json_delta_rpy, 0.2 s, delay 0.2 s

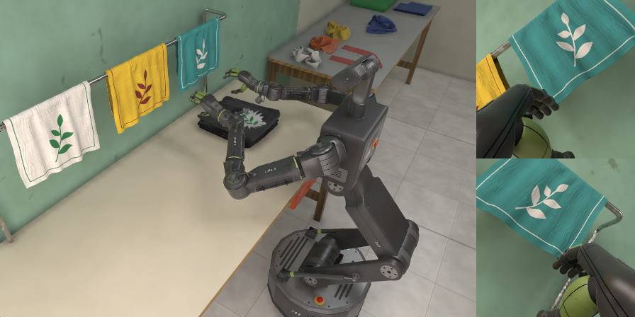R 661 -114 1042, 86 10 -51, 50 6 86, 66, tips 15 6 124, 21 87 126, 4 87 125, -13 87 122, -28 90 109. L 662 122 1044, 86 -10 -50, -50 5 -87, 66, tips 15 -7 124, 21 -87 126, 4 -88 125, -12 -88 121, -28 -89 109. Base. Camera -267 1301 1968, 40 -66 -63, -84 -54 3

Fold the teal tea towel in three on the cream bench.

{"right": {"position": {"x": 2.9, "y": -1.5, "z": 10.1}, "rotation": {"roll": 0.9, "pitch": -7.8, "yaw": -0.4}}, "left": {"position": {"x": 3.6, "y": 0.8, "z": 9.4}, "rotation": {"roll": -0.8, "pitch": -7.7, "yaw": 0.5}}}
